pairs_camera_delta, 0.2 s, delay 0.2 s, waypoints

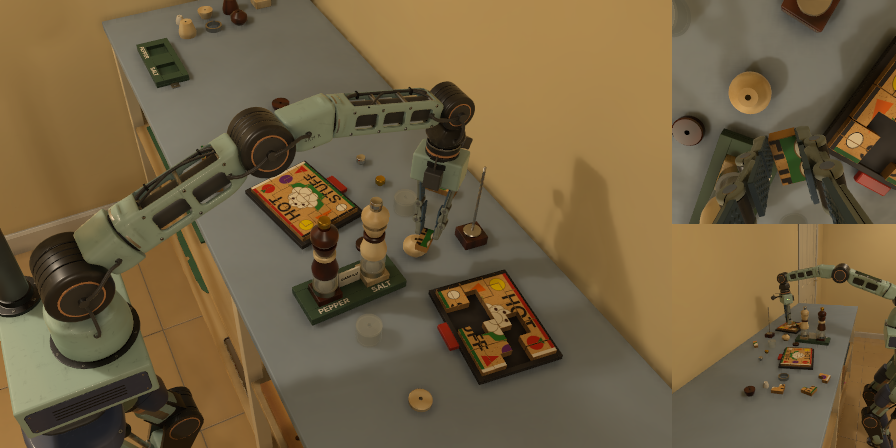R 189 4 1405, -4 76 65, 91 30 -29, 25. Base. Camera 1135, 0 -70 -72

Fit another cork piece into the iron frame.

position x=+40 y=+57 z=-28 rotation rx=-0.5 ry=-12.2 rz=-12.9 grip=-4 | base forward=+0 left=+0 turn_left=+0.0
